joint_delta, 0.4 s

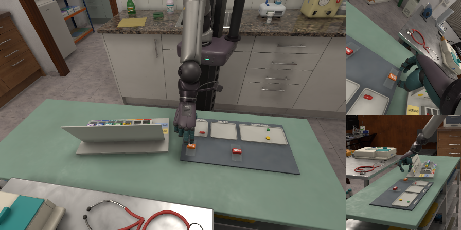R joints -18 44 2 98 -30 1 28, 594 206 885, 0 0 -100, 94 35 0, 28, tips 15 26 125, 24 68 126, 7 68 126, -10 40 66, -21 39 59. Torso joints 706. Base. Camera 988 385 1414, -61 -38 -69, -50 87 -4

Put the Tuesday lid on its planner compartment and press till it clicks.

R481518481495507484506500t500500500i500501500m500501500r500500500l500500500 B500500500
